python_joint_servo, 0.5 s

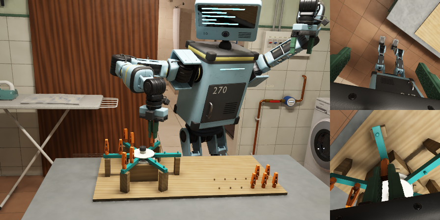R joints 77 104 -71 115 -88 81 -116, 284 -547 1015, 0 -1 -100, 79 61 0, 11. L joints 142 28 -85 82 124 -116 63, 403 155 1373, 0 0 -100, 0 -100 0, 110. Torso joints 494. Base. Camera 1293 -1052 1445, -84 47 -27, 47 88 4
right.servo_j([1.336, 1.813, -1.241, 2.012, -1.532, 1.414, -2.016])
right.gripper.move(0.011)
left.servo_j([2.486, 0.495, -1.492, 1.434, 2.163, -2.017, 1.106])
left.gripper.move(0.110)
torso.move(0.494)
base.move(0.000, 0.000, 0.000)

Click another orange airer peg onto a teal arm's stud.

right.servo_j([1.338, 1.816, -1.230, 2.014, -1.523, 1.427, -2.018])
right.gripper.move(0.000)
left.servo_j([2.488, 0.495, -1.491, 1.434, 2.163, -2.018, 1.106])
